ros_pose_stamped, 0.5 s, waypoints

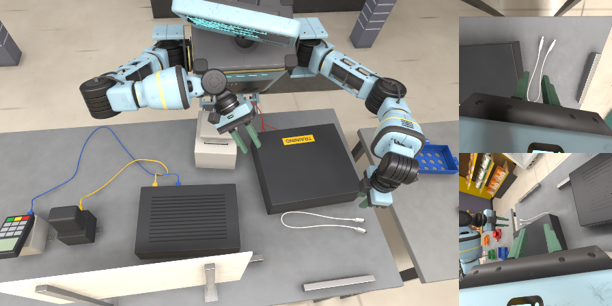R 487 -27 291, 63 45 -63, 1 -82 -58, 34. L 637 318 166, 0 1 -100, 97 -22 0, 26. Base. Camera 936 -180 1012, -51 11 -85, 12 99 5
right_pose: {position: {x: 0.4868, y: -0.0267, z: 0.2913}, orientation: {x: -0.897, y: 0.099, z: -0.321, w: 0.287}}
right_gripper: {position: 0.0340}
left_pose: {position: {x: 0.6367, y: 0.3180, z: 0.1655}, orientation: {x: -0.782, y: -0.623, z: -0.002, w: 0.004}}
left_gripper: {position: 0.0258}
base: {forward: 0.0000, left: 0.0000, turn_left: 0.000}

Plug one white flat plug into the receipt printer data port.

right_pose: {position: {x: 0.4868, y: -0.0270, z: 0.2907}, orientation: {x: -0.897, y: 0.099, z: -0.321, w: 0.287}}
left_pose: {position: {x: 0.6357, y: 0.3165, z: 0.1670}, orientation: {x: -0.782, y: -0.623, z: -0.003, w: 0.004}}
base: {forward: 0.0203, left: 0.0369, turn_left: 0.000}
